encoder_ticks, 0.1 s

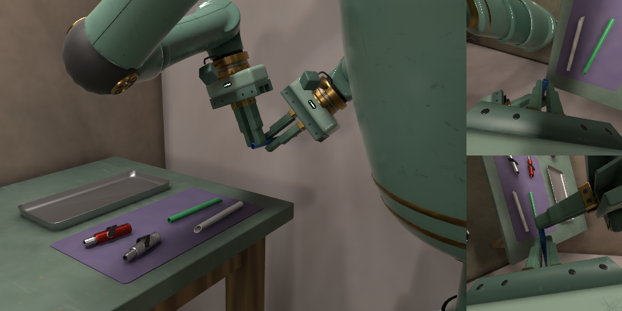R joints 31 -9 -57 76 56 -62 103, 381 231 970, 13 75 -65, 48 52 70, 9. L joints 20 47 -26 110 111 -119 -145, 354 259 983, -13 -32 -94, 64 70 -32, 10. Torso joints 465. Camera -432 314 1175, 96 -2 -27, -2 -100 0
2400,1942,1398,2914,2686,1338,3218,9,2278,2583,1749,3299,3309,692,398,10,465

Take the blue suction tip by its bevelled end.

2400,1942,1398,2912,2685,1337,3219,1,2283,2584,1744,3300,3308,689,405,36,465
